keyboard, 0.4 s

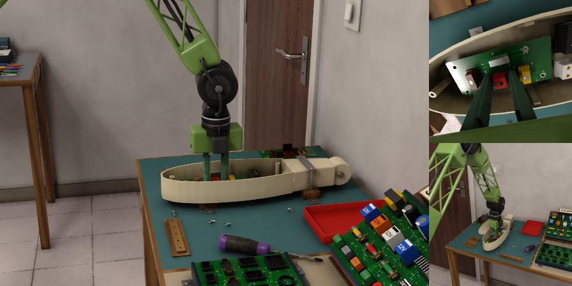R 4 569 1222, 0 100 2, 98 0 20, 28. Base. Camera 1414, 0 36 93, 100 0 0

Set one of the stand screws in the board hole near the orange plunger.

> d2 r18 x1
